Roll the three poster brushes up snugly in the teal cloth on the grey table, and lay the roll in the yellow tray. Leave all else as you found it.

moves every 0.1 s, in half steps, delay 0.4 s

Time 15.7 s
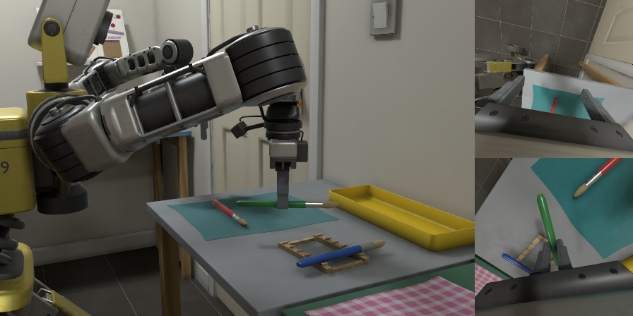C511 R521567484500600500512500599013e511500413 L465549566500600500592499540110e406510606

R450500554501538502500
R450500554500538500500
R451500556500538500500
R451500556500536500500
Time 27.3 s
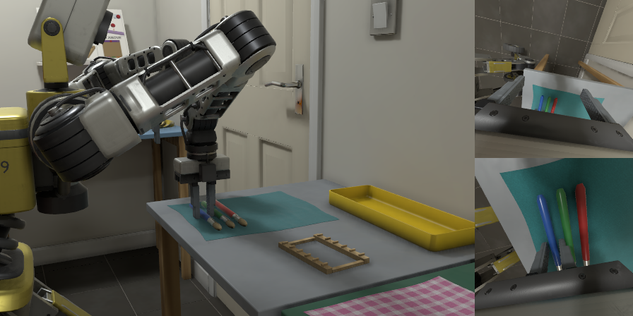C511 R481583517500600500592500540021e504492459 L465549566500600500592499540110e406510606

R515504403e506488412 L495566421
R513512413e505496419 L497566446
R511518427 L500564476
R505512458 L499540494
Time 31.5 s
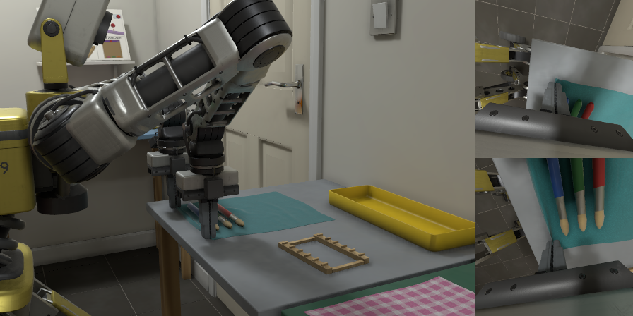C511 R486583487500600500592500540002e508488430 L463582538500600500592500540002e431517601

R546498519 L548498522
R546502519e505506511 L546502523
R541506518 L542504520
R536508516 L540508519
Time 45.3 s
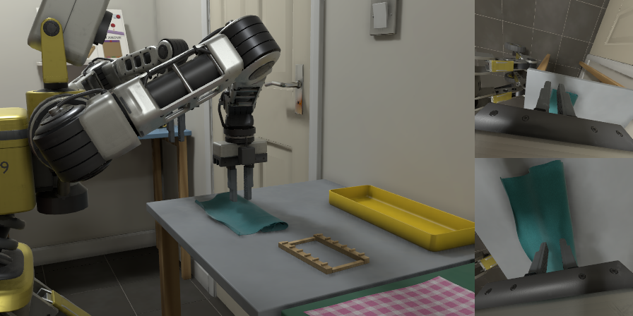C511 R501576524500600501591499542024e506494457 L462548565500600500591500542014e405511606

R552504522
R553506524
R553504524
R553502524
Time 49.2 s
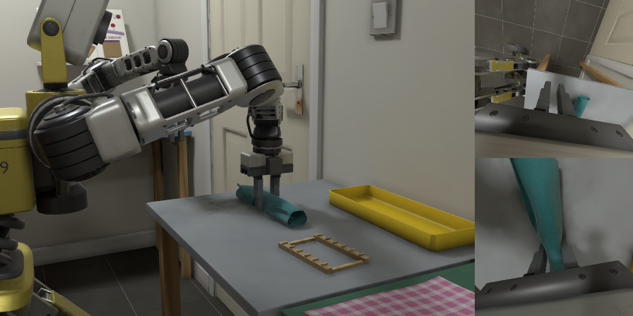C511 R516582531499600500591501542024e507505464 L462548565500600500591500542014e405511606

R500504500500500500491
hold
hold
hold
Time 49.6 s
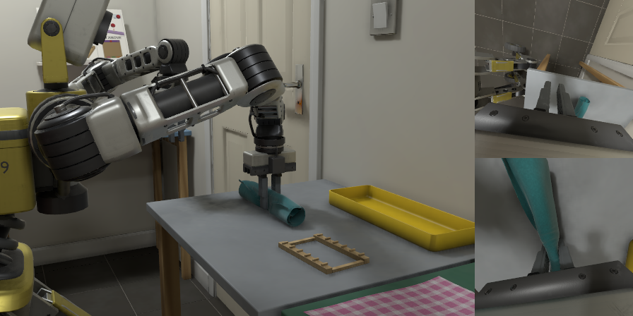C511 R518582531500600500591500541017e507505464 L462548565500600500591500542014e406511606

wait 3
R500472500
R502438499
R515424493
R532430488501500497500
R560456477502500495500
R582480469503500492500
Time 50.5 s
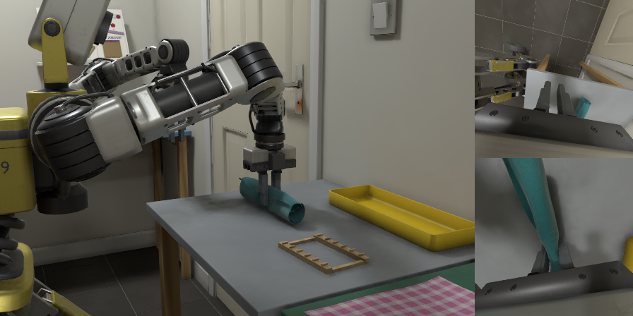C511 R518578531500600500591500541017e507504463 L462548565500600500591500542014e405511606

R594498466505500491500
R596502465504500489500
R598502464504502489500
R596502465504502489500e510516489
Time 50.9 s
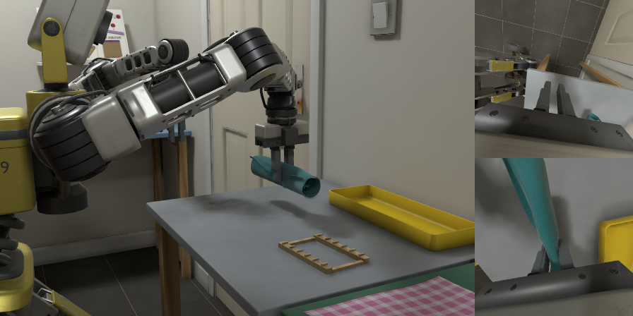C511 R528566528503600501591497541017e507498459 L462548565500600500591500542014e406511606

R596502465505500491500e509518496
R594500466505500491500
R596502465504502489500
R594502466504502489500
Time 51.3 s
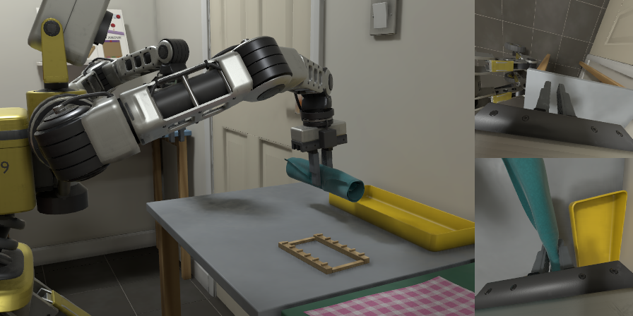C511 R549566520510599505591489540017e510502454 L462548565500600500591500542014e405511606

R582510471503500492500
R567516478503500492500
R538514487
R514504496
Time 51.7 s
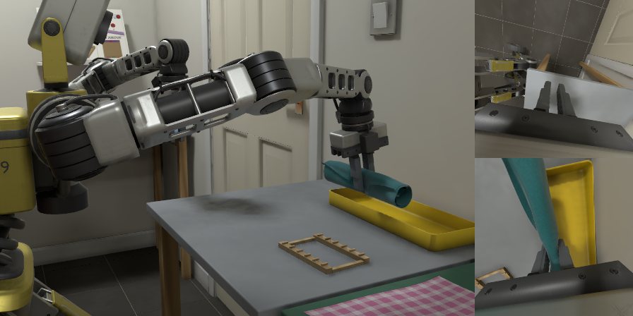C511 R570566512517598508590482539017e512507454 L462548565500600500591500542014e405511606

hold
hold
hold
R500530500
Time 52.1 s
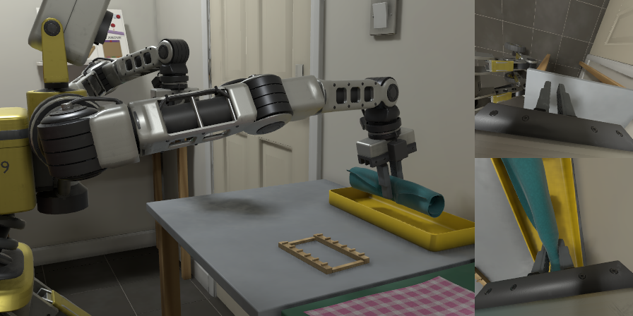C511 R582569507520597509589478539017e512516460 L462548565500600500591500542014e405511606

R500558500
R502558499
R500536500
R499518503
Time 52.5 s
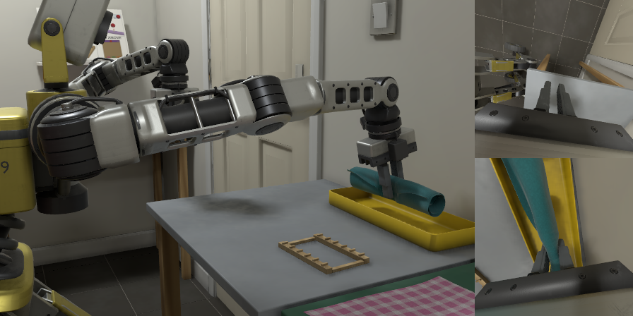C511 R582569508521597509589477539017e511517461 L462548565500600500591500542014e405511606

hold
hold
hold
R500500500500500500521
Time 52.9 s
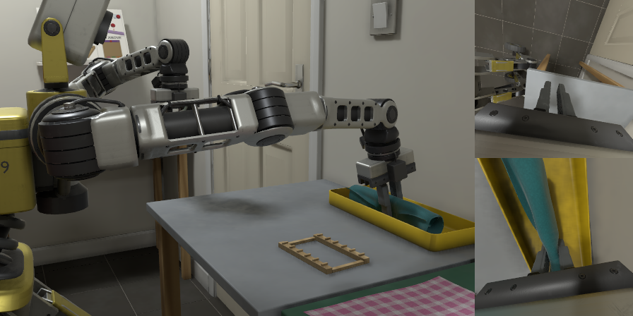C511 R582580508521597509589477539017e512521460 L462548565500600500591500542014e406511606

hold
hold
hold
hold
hold
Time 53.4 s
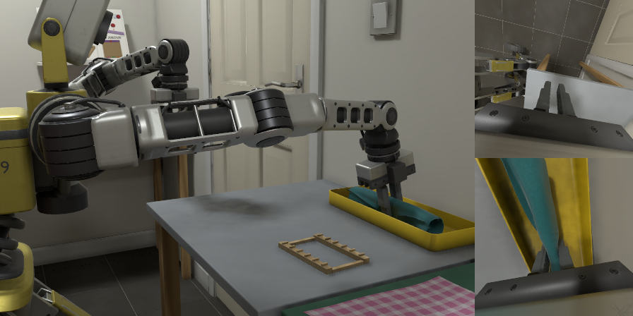C511 R582580508521597509589477539017e512522460 L462548565500600500591500542014e406511606

R497480497
R491460495
R488440492
R481428491
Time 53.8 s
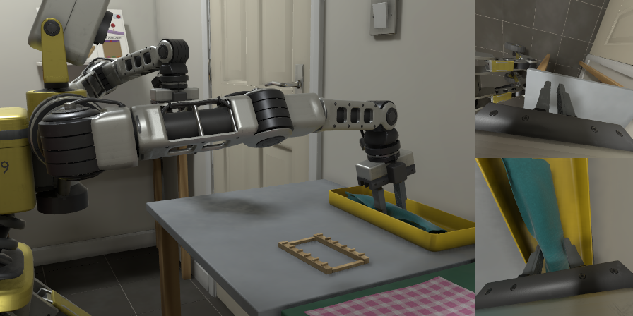C511 R582580508521597509589477539038e512522460 L462548565500600500591500542014e406511606

R469420486
R456420481
R448422478
R449428479e484436450
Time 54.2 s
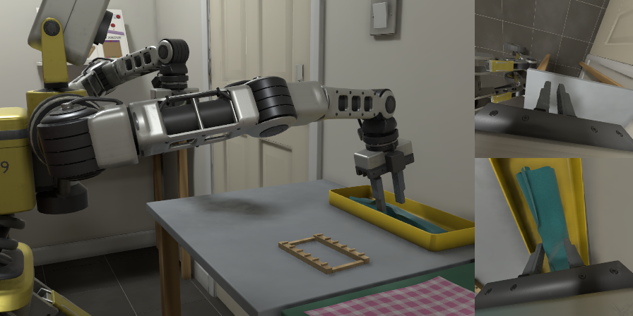C511 R580573507521597509589477539038e513515456 L462548565500600500591500542014e405511606

R467454486
hold
hold
R500502500
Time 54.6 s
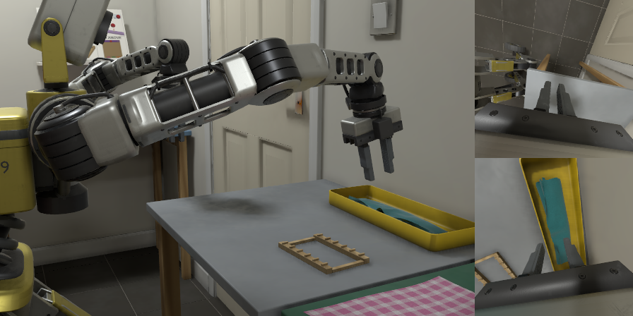C511 R571555503521597509589477538038e513501444 L462548565500600500591500542014e405511606

hold
hold
hold
hold
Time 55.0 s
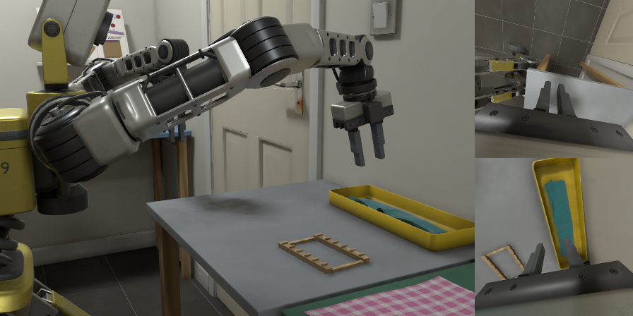C511 R567550501521597509589477538038e511496440 L462548565500600500591500542014e406511606

hold
hold
hold
hold
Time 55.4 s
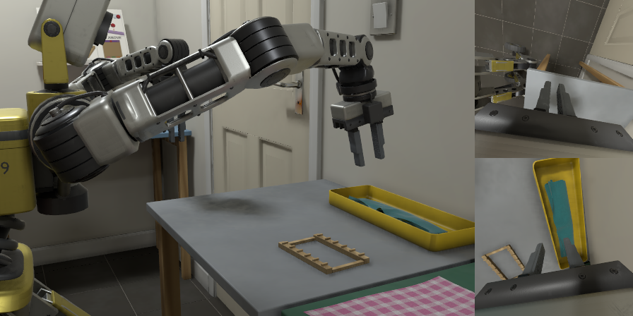C511 R567550501521597509589477539038e511496440 L462548565500600500591500542014e406511606

hold
hold
hold
hold
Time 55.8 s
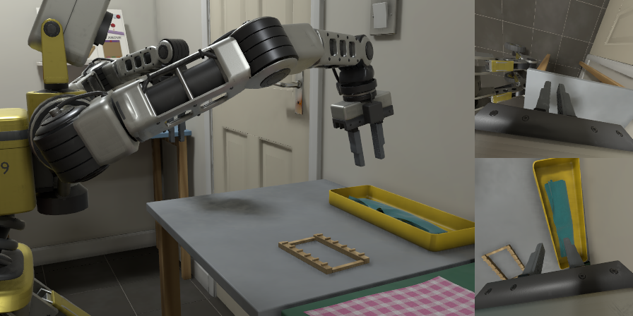C511 R567550501521597509589477539038e511496440 L462548565500600500591500542014e406511606

done
